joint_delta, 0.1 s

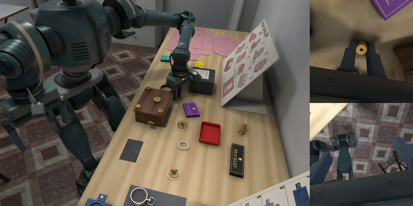R joints -10 115 22 121 -63 87 -143, 341 -339 219, 0 0 -100, 0 -100 0, 110. L joints 71 60 -86 123 -104 85 57, 366 232 12, -1 0 -100, -9 -100 0, 19. Torso joints 329. Base. Camera 804 -472 646, -48 60 -63, 77 64 2

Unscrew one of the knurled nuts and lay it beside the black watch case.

L500500500500500500500510 B500500500
